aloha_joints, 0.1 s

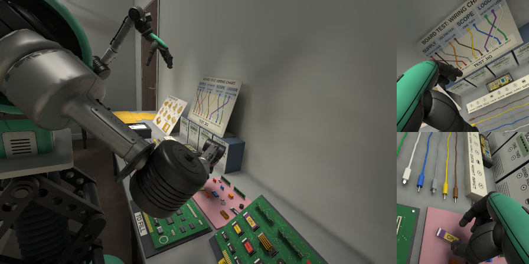R joints 44 39 -64 85 73 -47 -31, 491 -96 46, 0 -1 -100, 46 89 0, 14, tips 14 27 124, 15 68 126, 7 43 74, -10 40 66, -21 39 59. L joints 73 54 -28 114 66 -111 38, 450 264 499, 0 0 -100, -100 0 0, 96, tips 15 12 123, 21 -106 124, 4 -106 125, -13 -107 122, -28 -104 102. Torso joints 342. Base. Camera 79 -610 478, 56 77 -31, 82 -57 9
[1.277, 0.942, -0.485, 1.983, 1.161, -1.943, 0.667, 1.00, 0.015, 0.012, 0.123, 0.021, -0.106, 0.124, 0.004, -0.106, 0.125, -0.013, -0.107, 0.122, -0.028, -0.104, 0.102, 0.776, 0.676, -1.111, 1.477, 1.272, -0.817, -0.539, 0.14, 0.014, 0.027, 0.124, 0.015, 0.068, 0.126, 0.007, 0.043, 0.074, -0.010, 0.040, 0.066, -0.021, 0.039, 0.059, 0.342, 0.000, 0.000, 0.000]

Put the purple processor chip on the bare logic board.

[1.277, 0.942, -0.485, 1.983, 1.161, -1.943, 0.667, 1.00, 0.015, 0.012, 0.123, 0.021, -0.106, 0.124, 0.004, -0.106, 0.125, -0.013, -0.107, 0.122, -0.028, -0.104, 0.102, 0.771, 0.675, -1.112, 1.473, 1.269, -0.809, -0.542, 0.14, 0.015, 0.027, 0.124, 0.015, 0.067, 0.125, 0.007, 0.043, 0.074, -0.010, 0.040, 0.066, -0.021, 0.039, 0.060, 0.342, 0.000, 0.000, 0.000]
